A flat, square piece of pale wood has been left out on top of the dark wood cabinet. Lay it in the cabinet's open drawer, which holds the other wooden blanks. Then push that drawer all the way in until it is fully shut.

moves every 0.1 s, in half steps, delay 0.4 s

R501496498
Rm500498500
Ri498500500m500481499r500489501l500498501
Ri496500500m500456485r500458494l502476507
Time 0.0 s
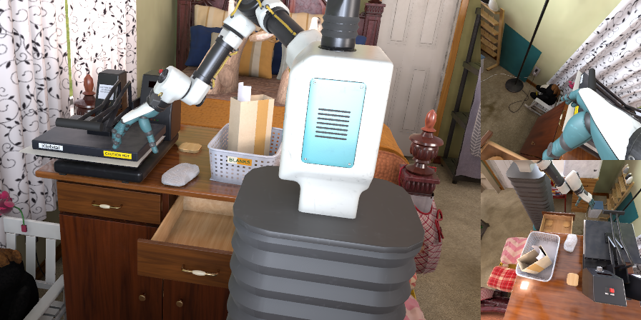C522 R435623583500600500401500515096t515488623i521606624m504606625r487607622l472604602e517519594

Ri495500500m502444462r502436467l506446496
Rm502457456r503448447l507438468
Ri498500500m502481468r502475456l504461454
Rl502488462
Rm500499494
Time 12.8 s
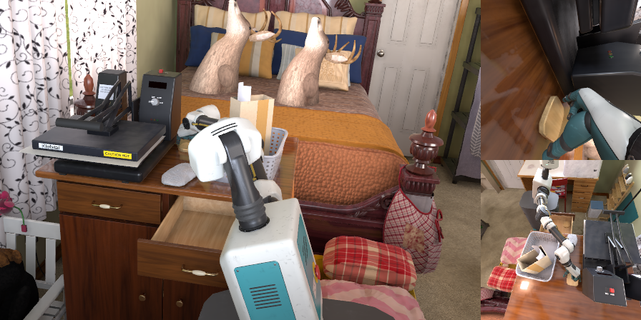C522 R464665713518578560404500529072t515488623i516605624m506544574r490540567l478539560e514620606

R503506490
R505506491
R505506491
R504496493
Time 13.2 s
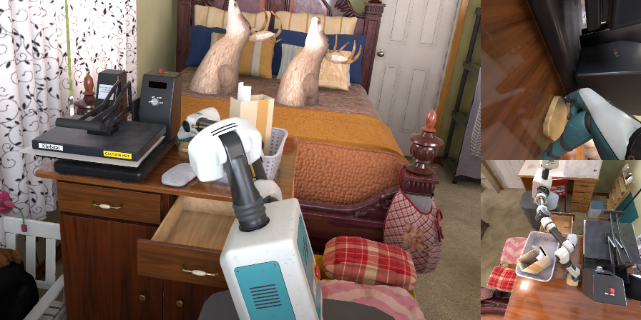C522 R464668713518578560404500529072t515488623i516605624m506544574r490540567l478539560e514621606

hold
R504496493
hold
Rt501501500
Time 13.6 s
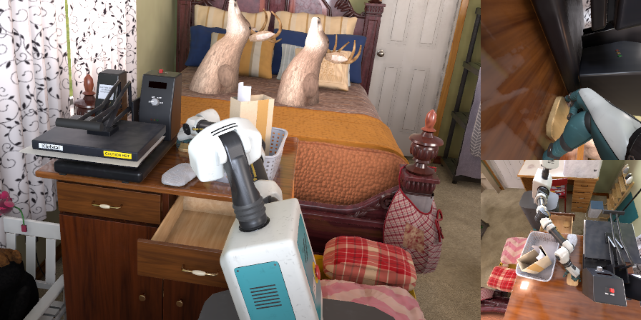C522 R464669713518578560404500529072t514488623i515606624m506544574r490540567l478539560e515622606

hold
Rt501502500i500499500
Rt501513502i500489502
R503494490t500518502
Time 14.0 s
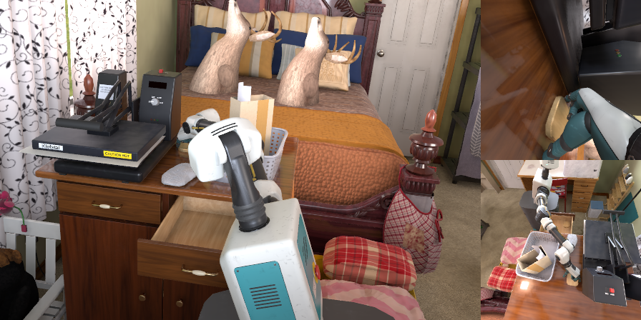C522 R464669713518578560404500529072t515487623i515606624m506544574r490540567l478539560e514622606

R505492491t500517501i500483501
R505496491t500513500i500487500
Rt501509501i500490502r500500499l500500499
Rt502528499i502471501m500500497r500500497l501500497
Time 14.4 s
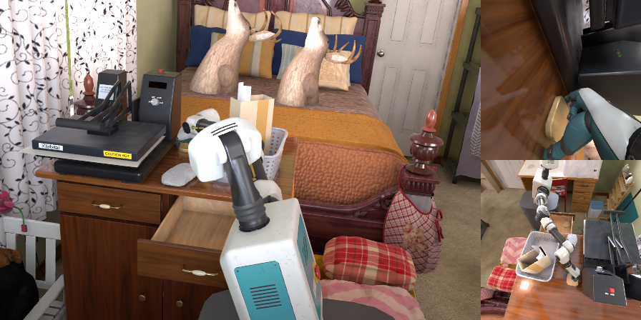C522 R464668713518578560404500529064t514493624i515601625m506544574r490540567l478539560e514622606

Rt504545494i504454496
Rt504550491i504450492m500500497r500500497
Rt504550490i504449491m500500497r500500497l501500497
R505488491m500500497
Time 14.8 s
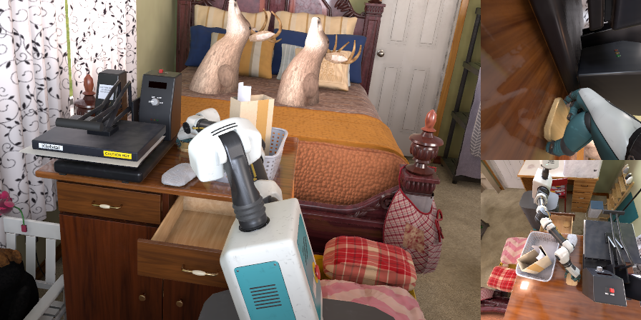C522 R464668713518578560404500529054t514501624i514596625m506544574r490540566l478539559e515621606

R505476491m500500497r500500497
R510462488499504502500i506447491m500500497r500500497l500500498
R518454482492508503500t503546490m500500497l500500498
R526452472484514507500m501500497r500501497l500501498
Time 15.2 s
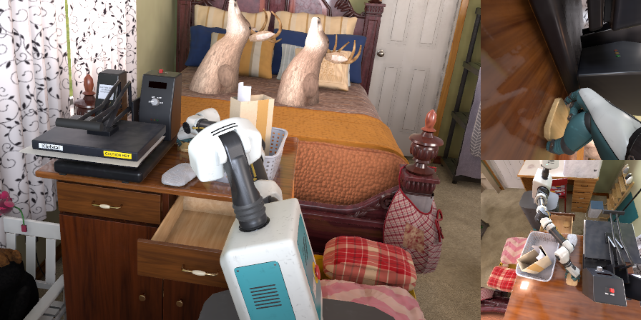C522 R464668713518578560404500529052t514503624i513595625m506544570r490540562l479539556e515621606

R528448464477518509500
R522446450474518512500t501544491i506448493m500501497r500501498l500501499
R509438437471516515500t501542492i506450494r500501498l500501499
R498434422473514516500t501540493i506451495
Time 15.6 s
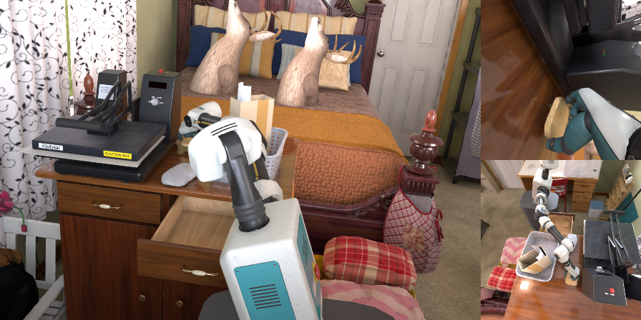C522 R467661711519581556405500533051t515505625i513597624m506544566r490540559l479539553e517619606

R490434413477512515500t501539493i505452495r500501499l500501499
R487440405481512510500t502538494i503453495r499502499
R487444402485512508500
R485450400489514507500i502452494
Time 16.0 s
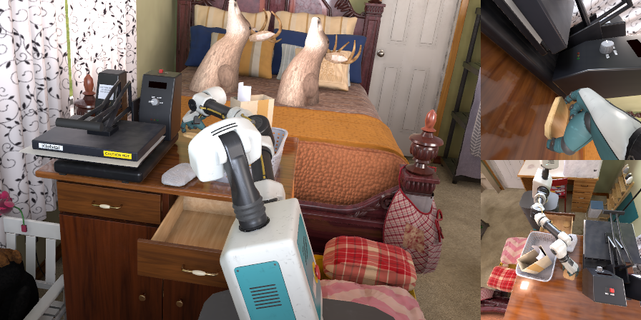C522 R469650701517592537410499544051t514505624i515598624m506545563r490541557l478541552e523614605

R485460398492518506500
R481470392493522505500t504540493i502451494
R480480391492524506500t505545492i502447492
R480492391492528506500t506546491i503446491
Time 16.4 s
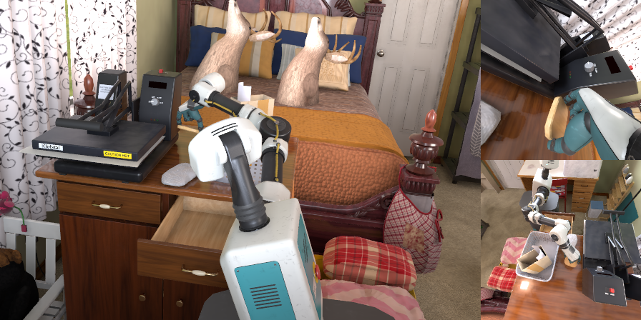C522 R465638682512596524415497552051t513505624i516597625m506545563r490543556l478542551e536614604

R481500392492532509500t505546491
R483508396492534509500
R485512400491534511500
R487518405491534511500
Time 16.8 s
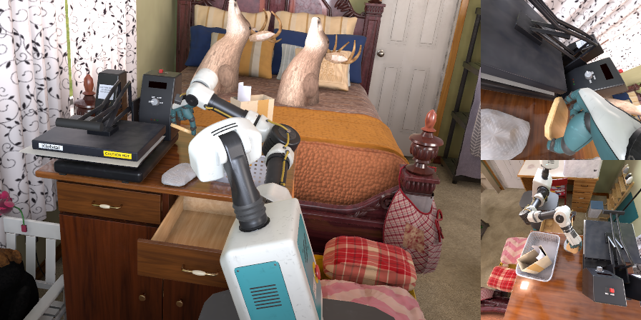C522 R461632660510598518425496566051t514504624i514597624m506545563r489543556l478542551e542621606

R490524404491536511500
R494530405492536509500
R496536402492536509500
R497544405495532509500
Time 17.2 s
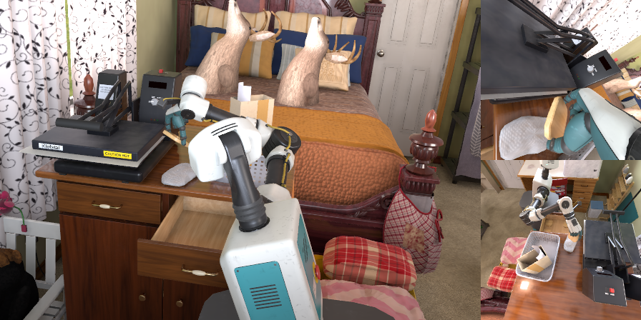C522 R457634639506599511444494582051t514505625i517597625m506545563r489543556l478542551e543623606

R495552407498528506500
R499562412498524499500
R503568416499522492500
R510574430500518482500
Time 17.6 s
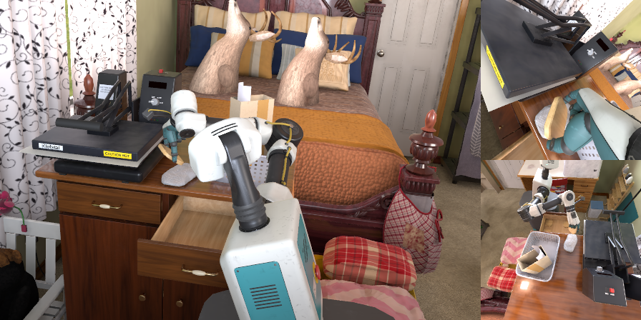C522 R456642619501600506467495594051t514505625i517597625m506545563r489543556l478542551e543615604

R518578445499514473500
R527576460499510467500
R535570475500508463500
R539562488500508463500
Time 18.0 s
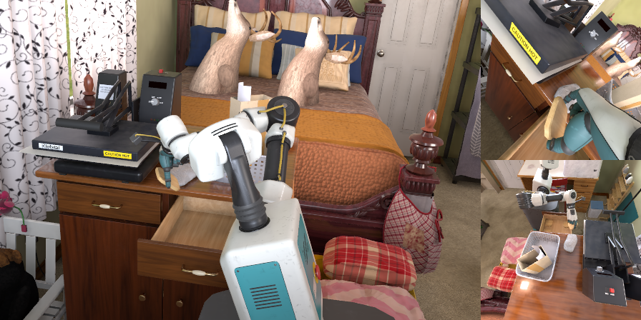C522 R456656601505600506483495598051t514505625i517597625m506545563r489543556l478542551e539596594

R542558497501506464500
R546558502503504466500
R547558506503502466500t505545491
R543558511502502470500
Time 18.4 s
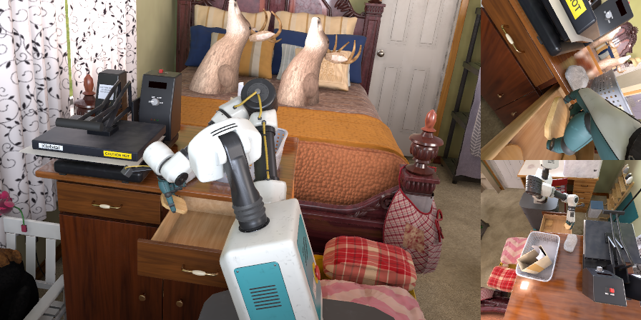C522 R463672594530595505490498599051t514505625i517597625m506545563r489543556l478542551e522581581

R538560514501500477500
R529558512500500484500
R519554508499500489500
R510546503
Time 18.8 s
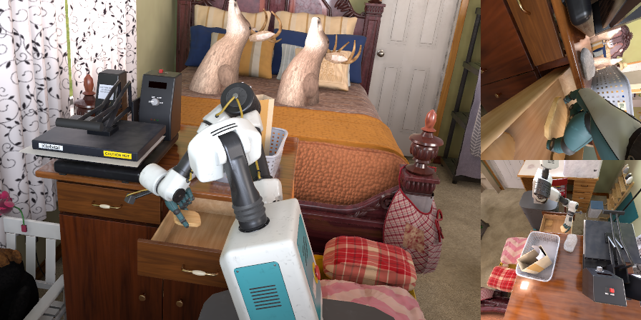C522 R473685595553585505492499600051t515504625i517597625m506545563r489543556l478542551e509585582

R504538501
R503528500
R501520498
R500510497
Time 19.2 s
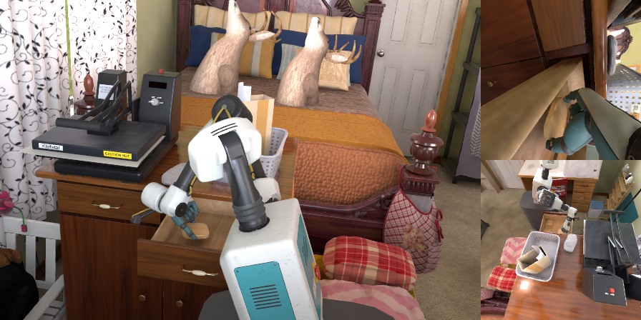C522 R479697598562578504493500600051t516504625i517597625m506545563r489543556l478542551e503597590

R500502497
Ri503447492
Ri503448493
hold
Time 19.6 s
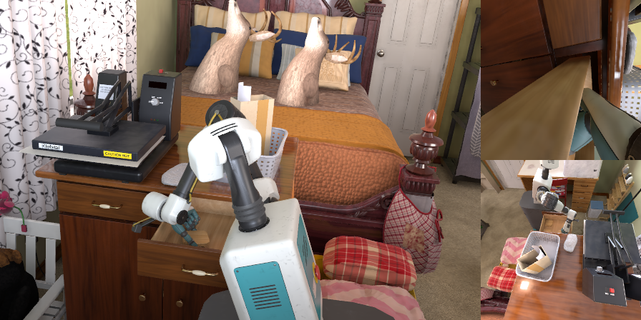C522 R479703598562578504493500600051t515504625i516597625m506545563r489543556l478542551e500601592

hold
R501496498t507544491i505447492
hold
hold
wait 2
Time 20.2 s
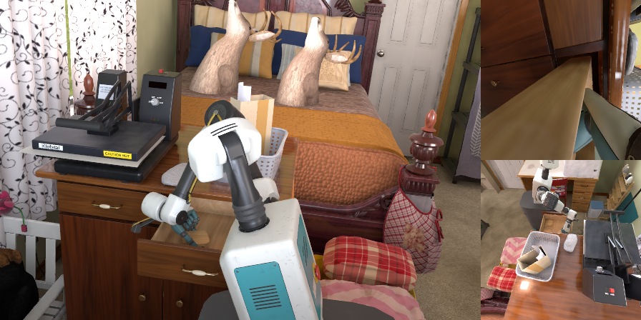C522 R479703598562578504493501600051t514505624i514597624m506545563r489543556l478542551e499601592

Rt503528498i500467500
Rt501505500i500494501
Rt500498500i500502500
Rt501496500i501504500
Rt501491499i501507499m500500502r500499501l500499501
Rt502481497i501509498m500499506r500499502
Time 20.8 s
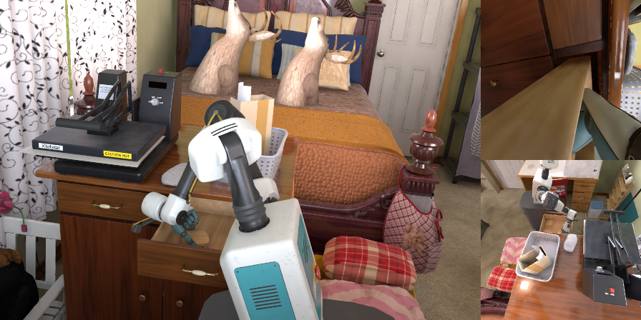C522 R479703598562578505493500600052t515504624i516597625m506545563r489543556l478542551e499601592

Rt502481496i500507498r500498506l501498505
Rt501490498i499502500m500500506r500499504l501499504
Rt500501501m500500506r500499507l501498504
Rt499505502i499497501l501499503
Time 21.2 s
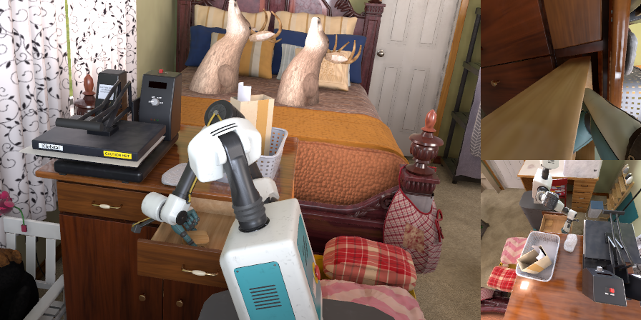C522 R479703598562578504493500600062t514497624i516603624m506545564r490542556l478541551e499601592

Rr500499504
Rm500500501r500500502l500500502
hold
R503494497l500500501
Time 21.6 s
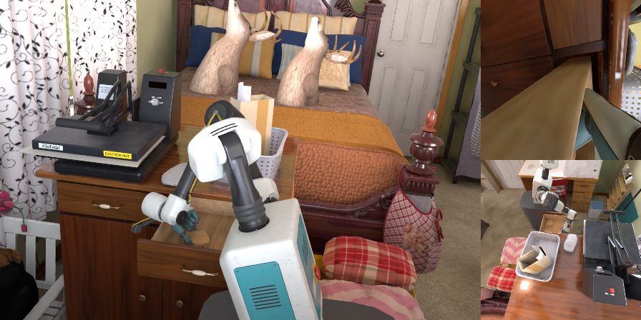C522 R479703598562578504493500600075t516484622i515606624m506544572r490541563l479539556e499601592

Rl500500501
R503494497
hold
R501496498
hold
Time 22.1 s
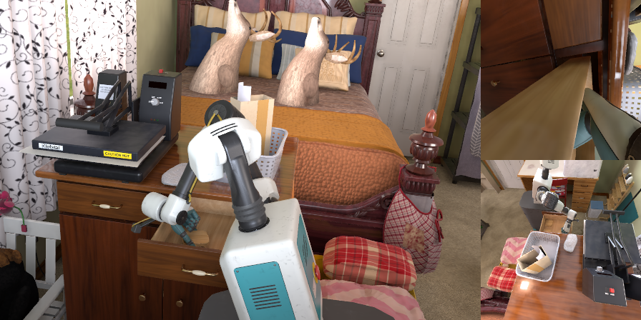C522 R479703598562578505493500600071t515488623i515603625m506544574r490540566l478539559e499601592

hold
hold
R500496500
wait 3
R501492498
R501478498e495480493
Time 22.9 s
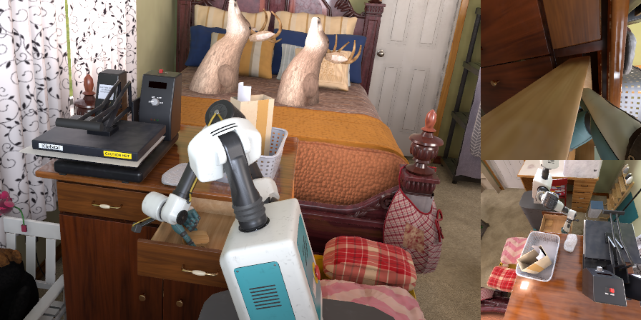C522 R479703598562578504493500600071t515488623i515603625m506544574r490540566l478539559e499601592

R501460498502500501500e491452482
R501444498e490434475
R503444497e490438475
R501452498e490444478
R501460498e484450479
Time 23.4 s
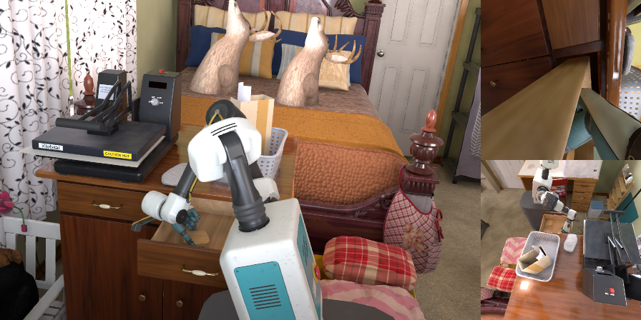C522 R479702598562578504493500600071t515488623i515603625m506544574r490540566l478539559e500599591

R501472498e474456475
R500486497498500499500e476476482
hold
hold
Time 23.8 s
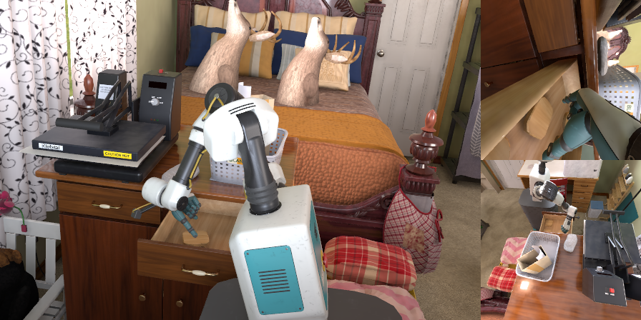C522 R479690598561579505493499600071t515488623i515603625m506544574r490540566l478539559e498586586

R500494500
hold
R503494497502500501500
R492490494503494508500
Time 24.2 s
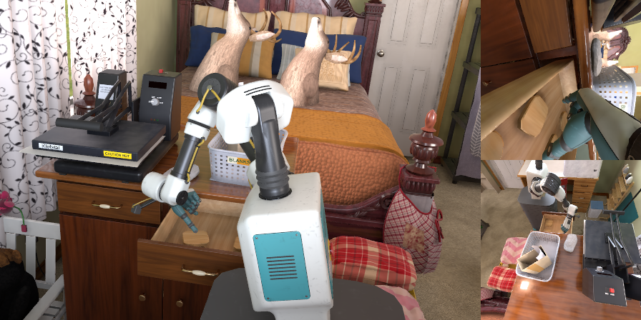C522 R479688598562578504493500600071t515488623i515603625m506544574r490540566l478539559e494580582

R479486490505488515500
R462476486508480525500
R445466482511472533500
R427458480511466536500
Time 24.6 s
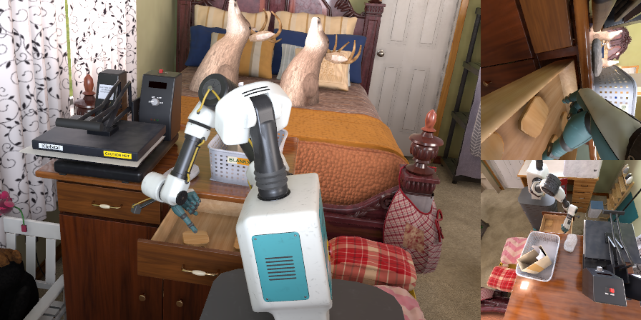C522 R479688598562578504493500600071t515488623i515603625m506544574r490540566l478539559e494580583

R418454482507464535500
R409456477501460533500
R409460467495456530500
R415468454489454525500
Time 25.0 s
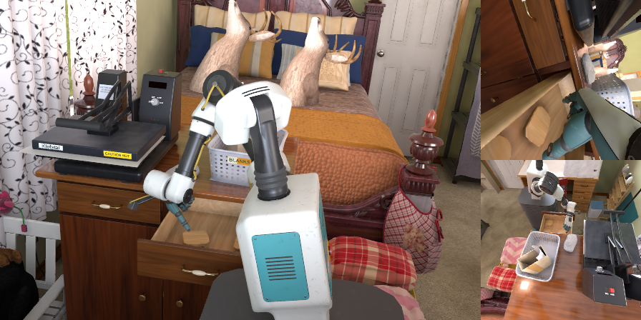C522 R470684597547587517479492598071t515488623i515603625m506544574r490540566l478539559e498577582

R420474443485452521500
R429478432482450518500
R437478420481448516500
R451480413481446513500
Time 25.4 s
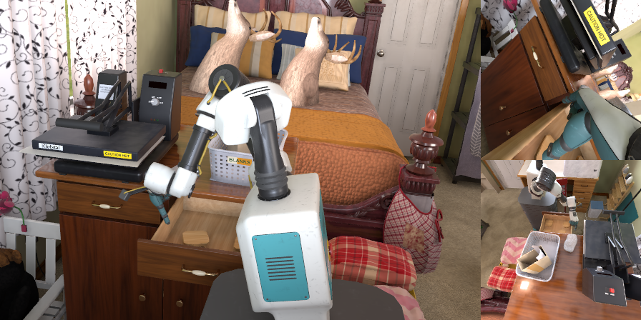C522 R451676592519594528456483588071t515488623i515603625m506544574r490540566l478539559e501573581

R459482407480446512500
R472490403479446509500
R485500400482446506500
R501522401487444500500
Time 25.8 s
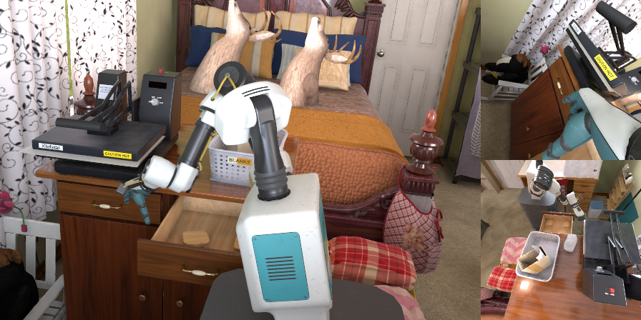C522 R435672579498598520430485569071t515488623i515603625m506544574r490540566l478539559e504570580

R517542409493444496500
R530554428501446493500
R538560449508450488500
R539556470512460486500
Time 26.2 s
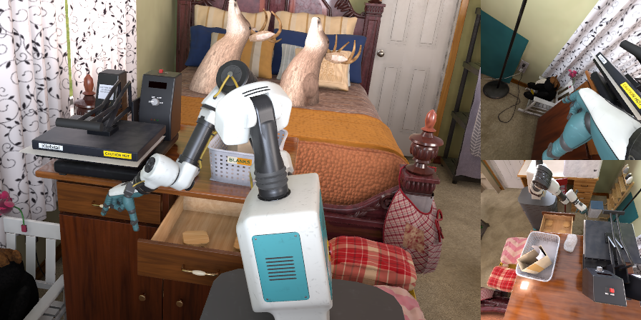C522 R428670558488599504409487540071t515488623i515603625m506544574r490540566l478539559e505570581

R534546485512468486500
R528532492510476488500
R522522495508484491500
R511510496504492495500
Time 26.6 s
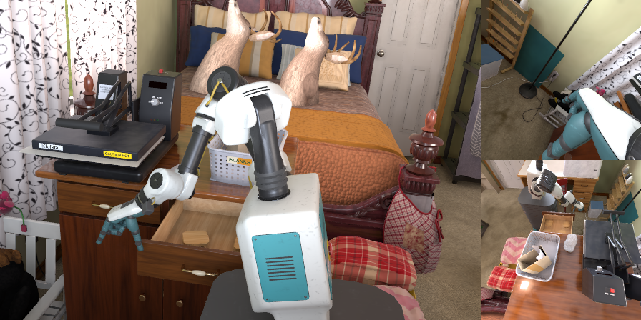C522 R433681543493600501400493502071t515488623i515603625m506544574r490540566l478539559e499575582

R504502498
hold
hold
R502498507504500498500
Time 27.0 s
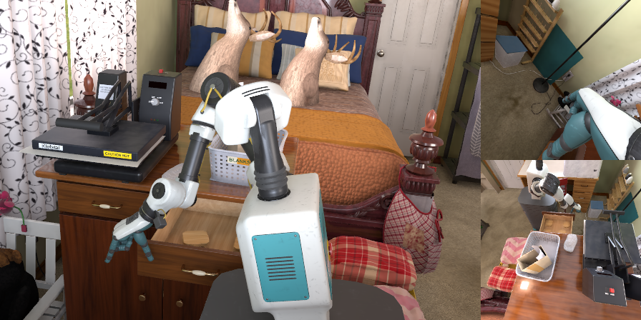C522 R439689541500600508401502484071t515488623i515603625m506544574r490540566l478539559e496579583

R504500517507498495500
R505502525509496492500
R507502532509496492500
R507500538512496492500
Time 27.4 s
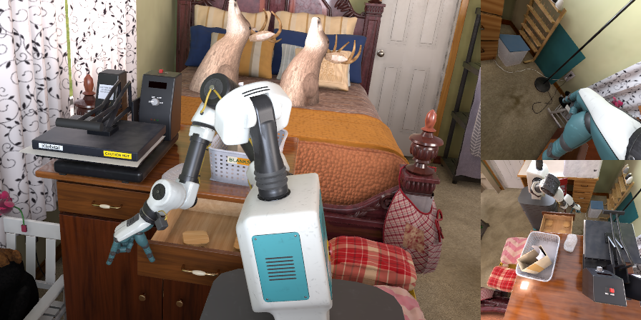C522 R439690541501600508402502482071t515488623i515603625m506544574r490540566l478539559e496580583

R508502543514494493500
R508502552515494495500t494498499
R510502559517494496500t492497499
R512502560520494496500
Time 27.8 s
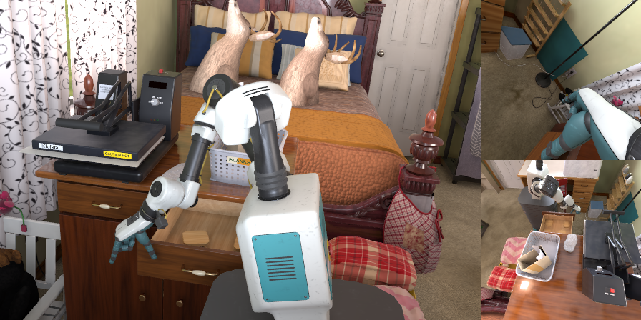C522 R440691547506599514402508481070t519489624i515603625m506544574r490540566l478539559e498581586

R511502562520494496500t491497498
R511502562518494494500t491496498
R512502563518494494500t490496498
R511502562518494494500
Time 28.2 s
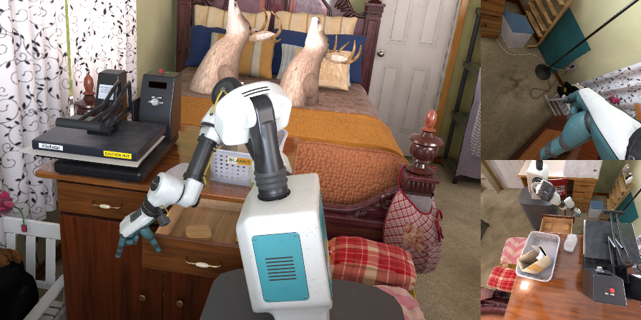C522 R442692557509597523403514479069t520489624i515603625m506544574r490540566l478539559e504585592

R510502559516494493500t491496498
R510502556516494493500t491496498
R510502556516494493500
R510500553515496492500
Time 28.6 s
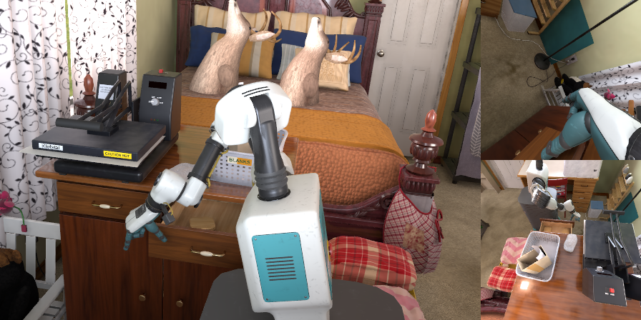C522 R445693571512593536405521478069t517489624i515603625m506544574r490540566l478539559e512592599

R508500552514496493500
R508500549514496493500t495498498
R508502546511496493500t496498499
R508502543511496493500
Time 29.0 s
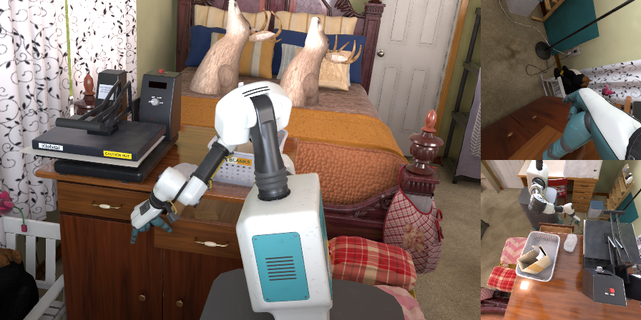C522 R447694584515587546407528478071t514487623i515603624m506544574r490540566l478539559e519599603

R507502541511496493500t495499499
R509502539511496493500t497499499
R509500536510498495500t497500499
R507498535507498495500
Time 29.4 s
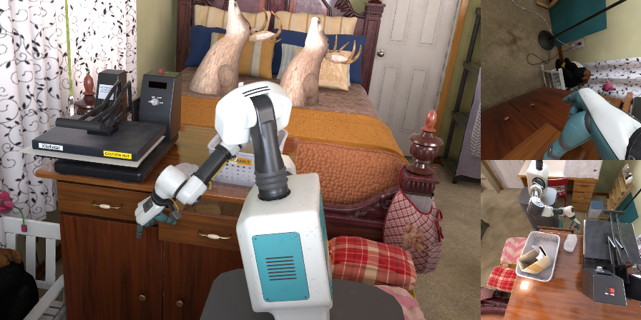C522 R448695594518582554409534479072t513487622i515603624m506544574r490540566l478539559e523603606

R507500532507498495500t497499499
R505500528507496495500t495499499
R506500526507496495500
R505500525505498497500t496499500
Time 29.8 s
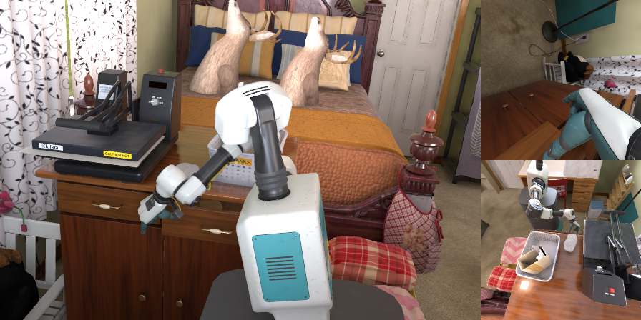C522 R450696603521577560411540480072t513487622i515604624m506544574r490540566l478539559e526607607

R505498522505498497500
R504498520505498497500t497500499
R504498517
R503498515504498498500t497500499
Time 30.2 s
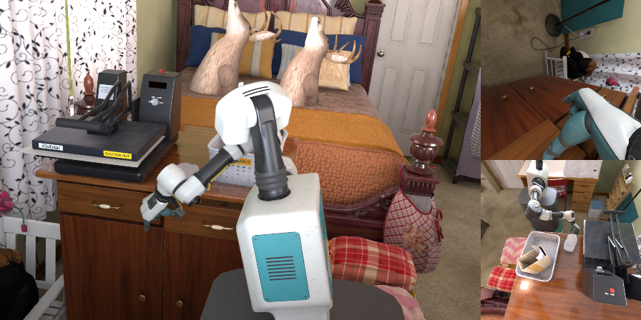C522 R451696610523573564412544481071t514487622i515604624m506544574r490540566l478539559e528610608

R502498513t495500499
R502498507501498498500t497500499
Rt499500500
Rt502500501
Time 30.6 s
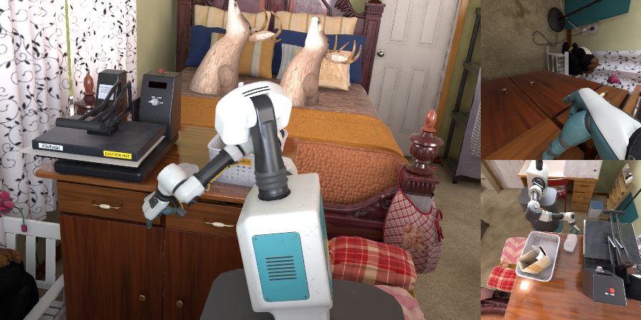C522 R452697614524571567413547482071t514488622i515604624m506544574r490540566l478539559e529611608

hold
Rt502500501
Rt502500500
R501496498t502500500
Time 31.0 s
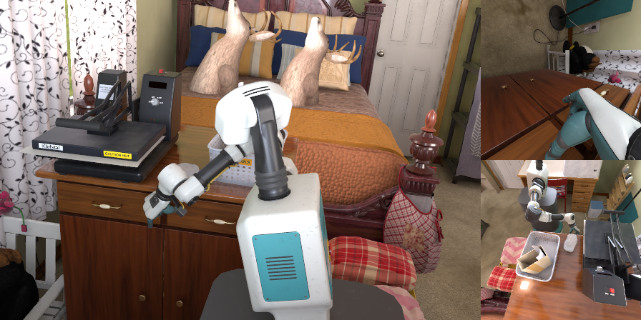C522 R452697617524570568414548482071t511488621i515604624m506544574r490540566l478539559e529612608

R502496501t502500500
R503496505
R503496505
R503496505
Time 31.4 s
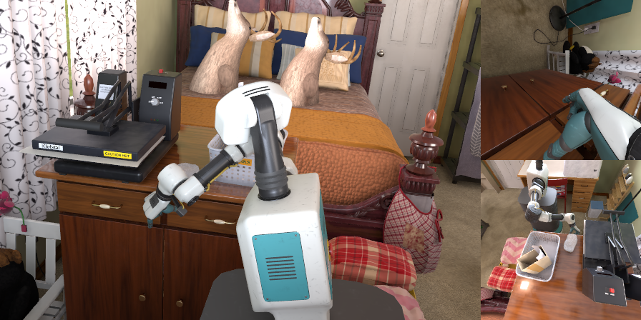C522 R452697616524570568414548481071t513488623i515604624m506544574r490540566l478539559e529612608

R503496505
R503496505
R503496505
R503496505
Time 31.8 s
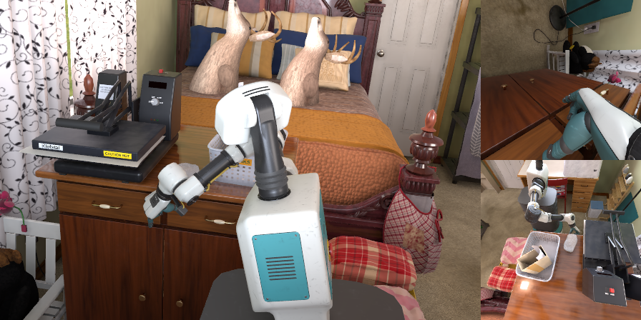C522 R452697618524570568414548481071t515488623i515604624m506544574r490540566l478539559e530613608

R503496508
R502498510t498499500
R501498498
Rt496498499
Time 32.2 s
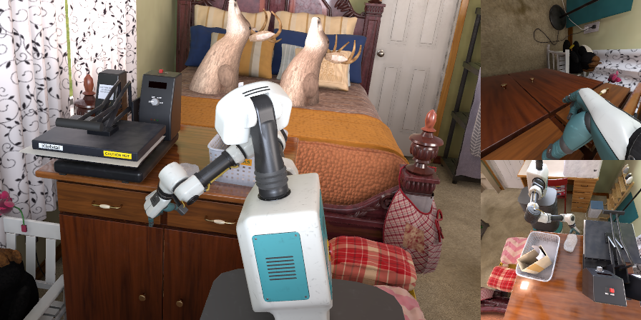C522 R453697619524570568414548481071t516488623i515604624m506544574r490540566l478539559e531614609

Rt496498499
Rt496499499
R503496500
hold
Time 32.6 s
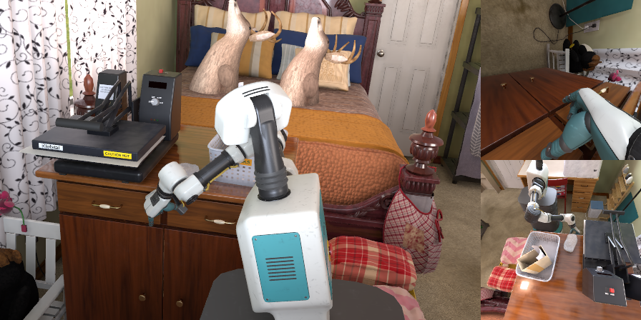C522 R453697619525569568414548482070t517489623i515604624m506544574r490540566l478539559e531613609

Rt496499499
hold
hold
Rt495500499
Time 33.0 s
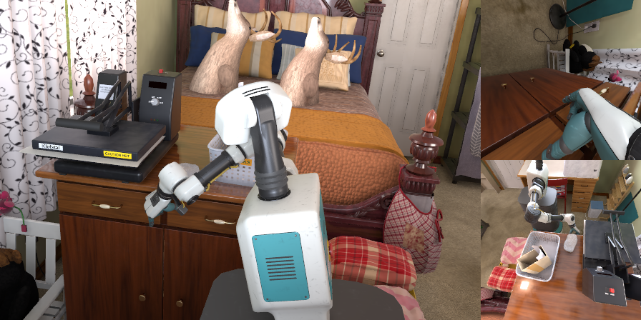C522 R453697619524569568414548482071t516488623i515604624m506544574r490540566l478539559e531614609

Rt494502499
Rt494503500
Rt497504501
Rt495504501
Rt497503500
Rt495503500
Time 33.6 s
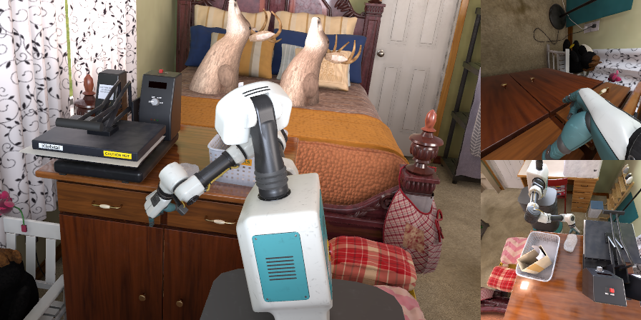C522 R453697619524570568414548482071t516488622i515604624m506544574r490540566l478539559e532614609

R500496494t497502500
R497490476
R494484458t501501500
R493480444t500497500
R495480441t500496500
